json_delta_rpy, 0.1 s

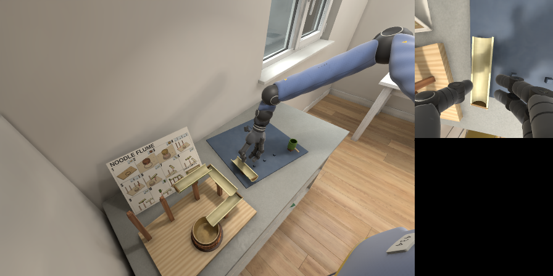R 677 -259 893, -4 32 -95, -17 -94 -31, 38, tips 0 -31 176, 15 30 178, -15 30 178. Base. Camera 279 275 1678, 59 -41 -69, -62 -78 -7

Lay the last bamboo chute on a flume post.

{"arm": {"position": {"x": -0.1, "y": -0.2, "z": -0.9}, "rotation": {"roll": 0.1, "pitch": -0.1, "yaw": 0.1}}}
